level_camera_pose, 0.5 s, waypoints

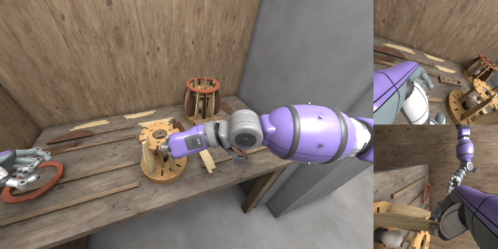R -47 330 298, -47 58 66, -84 -5 -55, 1, tips 15 39 124, 24 55 125, 6 56 125, -10 43 56. L -376 330 215, 85 48 21, 32 -16 -94, 34, tips 15 -12 111, 15 -80 112, 6 -43 74, -10 -40 66. Base. Camera 558, 0 64 77, 100 0 0
R488583325453558566416495445001t500500500i500500500m500500500r500500500 L406582304585548521532484406034t500500500i500500500m500500500r500500500 B500500500

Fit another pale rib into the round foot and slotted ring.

R488584324453558566416494445000t502514495i498492497m500493497 L406582304585548521532484407034
